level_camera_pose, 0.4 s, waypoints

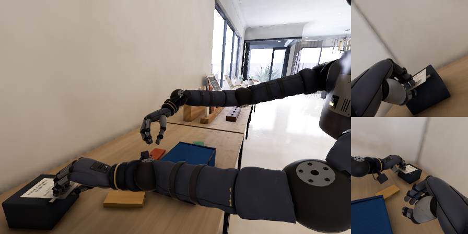R -77 248 588, -3 84 -54, -88 -27 -38, 12, tips 15 33 124, 21 60 126, 4 60 126, -12 61 122, -28 63 109. L -274 298 393, -73 68 4, 68 73 -3, 8, tips 15 -35 125, 21 -58 126, 4 -58 126, -12 -57 122, -28 -58 110. Base. Camera 1228, 0 26 96, 100 0 0
R481562397497584446412473462012t500500500i500500500m500500500r500500500l500500500 L432574348427568504568573497008t500500500i500500500m500500500r500500500l500500500 B500500500

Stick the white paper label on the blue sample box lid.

L431575348427568504568573497000t501488496i499507498m500505498r500505500l500505500
